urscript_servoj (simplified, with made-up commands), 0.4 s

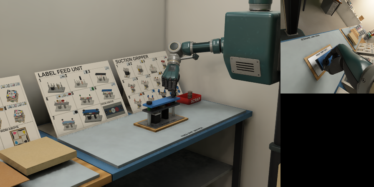R joints 69 43 -77 70 113 -84 -95, 543 -176 134, 1 -1 -100, -46 89 -1, 9, tips 13 30 124, 16 63 126, 6 44 70, -10 40 62, -21 39 56. Torso joints 769. Base. Camera -529 1175 597, 67 -70 -26, -72 -69 0
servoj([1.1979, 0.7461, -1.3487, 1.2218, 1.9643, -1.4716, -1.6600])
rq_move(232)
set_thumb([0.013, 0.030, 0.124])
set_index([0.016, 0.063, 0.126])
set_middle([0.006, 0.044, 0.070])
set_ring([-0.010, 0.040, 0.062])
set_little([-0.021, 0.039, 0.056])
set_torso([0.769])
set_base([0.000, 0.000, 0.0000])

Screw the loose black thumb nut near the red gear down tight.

servoj([1.1334, 0.9971, -1.3654, 1.6073, 1.7554, -0.8975, -0.7735])
rq_move(255)
set_thumb([0.018, 0.045, 0.120])
set_index([0.018, 0.047, 0.121])
set_middle([0.006, 0.044, 0.066])
set_ring([-0.010, 0.040, 0.059])
set_little([-0.021, 0.040, 0.053])
set_base([0.000, 0.000, -0.0004])
